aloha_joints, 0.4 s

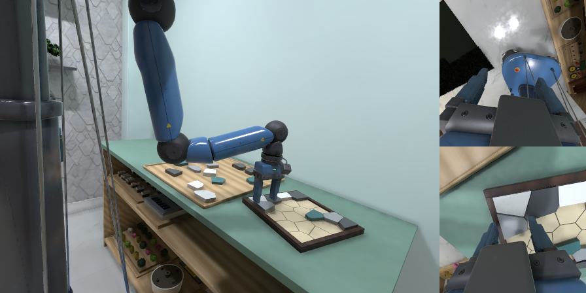R joints 82 6 103 0 -109 -106, 132 -599 809, -1 0 -100, 40 -91 0, 61. L joints 2 -17 127 0 -111 -2, 321 225 817, 0 0 -100, 0 -100 0, 94. Torso joints 657. Base. Camera -563 -367 1133, 97 -8 -23, -6 -99 11
[0.039, -0.292, 2.224, 0.000, -1.932, -0.039, 1.00, 1.433, 0.104, 1.800, -0.006, -1.904, -1.850, 0.64, 0.657, 0.000, 0.000, 0.000]

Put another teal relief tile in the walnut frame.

[0.039, -0.292, 2.224, 0.000, -1.933, -0.039, 1.00, 1.218, 0.012, 1.923, -0.007, -1.935, -1.823, 0.77, 0.657, 0.000, 0.000, 0.000]
